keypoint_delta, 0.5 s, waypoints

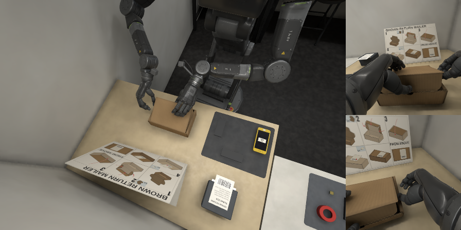R -225 755 377, 30 82 -48, -82 -3 -57, 19, tips 15 31 124, 21 65 125, 4 64 125, -13 64 121, -27 67 109. L -93 731 349, -62 73 -27, 7 40 91, 60, tips 15 -7 125, 21 -81 125, 4 -83 125, -11 -85 121, -28 -89 109. Base. Camera 1637, -13 91 38, 99 14 0

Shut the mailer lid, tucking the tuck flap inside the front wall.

R502508500507500505492499495t495492501i500500500m500499500l500499500 L491505474525504568518551547t500499500i500497500m500498500r498498500l500501500 B500500500
